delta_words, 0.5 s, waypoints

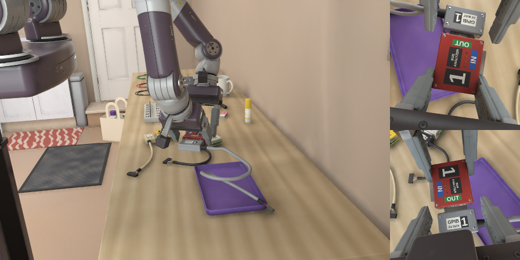R -22 337 870, 21 76 61, 95 -2 -30, 76. L 2 349 945, -13 90 -41, -95 0 31, 59. Camera 491, -1 34 94, 100 4 0

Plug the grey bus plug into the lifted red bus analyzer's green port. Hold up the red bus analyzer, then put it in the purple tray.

R left 15 up 30 near 33 tipnear 1 open 4 L up 1 tipaway 0 close 10
